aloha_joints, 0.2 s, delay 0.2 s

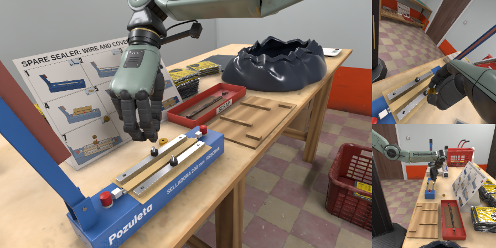R joints -75 42 47 36 -97 -102, 123 604 126, 0 1 -100, -100 2 0, 15, tips 20 37 148, 30 72 150, 7 71 150, -14 51 67. Torso joints 759. Base. Camera -239 406 352, 83 28 -48, 27 -96 -9
[-1.309, 0.735, 0.823, 0.629, -1.700, -1.778, 0.13, 0.020, 0.037, 0.148, 0.030, 0.072, 0.150, 0.007, 0.071, 0.150, -0.014, 0.051, 0.067, 0.759, 0.000, 0.000, 0.000]

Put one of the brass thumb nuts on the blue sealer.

[-1.325, 0.759, 0.752, 0.619, -1.695, -1.842, 0.01, 0.020, 0.053, 0.144, 0.029, 0.063, 0.147, 0.007, 0.063, 0.146, -0.014, 0.050, 0.068, 0.759, 0.000, 0.000, 0.000]
